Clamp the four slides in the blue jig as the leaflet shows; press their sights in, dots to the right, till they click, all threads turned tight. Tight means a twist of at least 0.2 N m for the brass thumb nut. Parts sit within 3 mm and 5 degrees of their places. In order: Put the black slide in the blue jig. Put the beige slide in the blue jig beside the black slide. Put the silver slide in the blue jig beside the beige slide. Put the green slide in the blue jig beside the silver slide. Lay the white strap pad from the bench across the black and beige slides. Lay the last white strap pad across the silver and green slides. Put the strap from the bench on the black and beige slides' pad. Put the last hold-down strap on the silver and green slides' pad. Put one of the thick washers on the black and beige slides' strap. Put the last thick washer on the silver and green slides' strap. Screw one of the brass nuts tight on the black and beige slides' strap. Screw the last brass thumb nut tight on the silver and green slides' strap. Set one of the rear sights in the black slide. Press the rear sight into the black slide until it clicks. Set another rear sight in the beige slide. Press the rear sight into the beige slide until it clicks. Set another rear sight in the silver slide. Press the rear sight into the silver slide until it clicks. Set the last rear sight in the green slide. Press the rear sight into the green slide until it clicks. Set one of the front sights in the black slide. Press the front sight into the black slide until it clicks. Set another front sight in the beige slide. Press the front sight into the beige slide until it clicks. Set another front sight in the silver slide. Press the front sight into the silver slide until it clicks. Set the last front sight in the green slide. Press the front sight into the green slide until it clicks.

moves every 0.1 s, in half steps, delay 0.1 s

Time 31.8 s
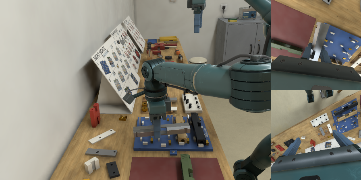C524 R562545499501600500468501405110e616503550 L511611413500600498475502597029e550543350

L522498555498394502500e482494536
L522498555500392502500e482492538
L524500555500394500500e482494540
L521504551500402500500
L517518540500422502500
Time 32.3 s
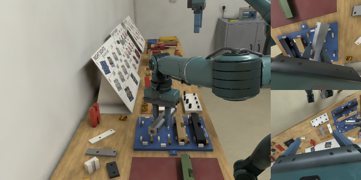C524 R562545499501600500468501405110e616502550 L517611427500600497406501535029e545542360

L511532529500444502500
L507542515500468500500
L503540506502488500500
L502524500
L500506500
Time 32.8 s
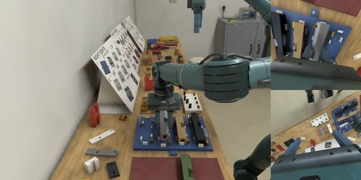C524 R562545499501600500468501405110e616502550 L518621431500600497400500508029e544546364

hold
hold
L500502502
L498506502
L498510502
L500508502
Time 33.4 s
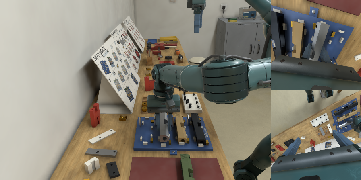C524 R562545499501600500468501405110e616502550 L518622432500600497400501508029e543547365

L501504504
L499500504
L499502504504500499500
L500504502506500499500
L498506500
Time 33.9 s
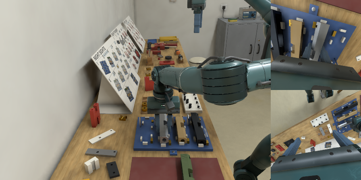C524 R562545499501600500468501405110e616502550 L518624432501600499400501508029e544548365

L498506500502500502500
L498506502
L498504500502500500500
hold
hold
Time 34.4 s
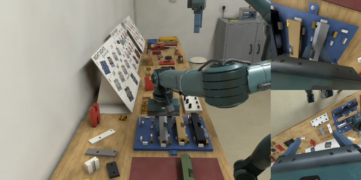C524 R562545499501600500468501405110e616502550 L518625432501600500400501508029e544549364

hold
L498500502500500502510
L498500502500500502509
L500500500500500500500
hold
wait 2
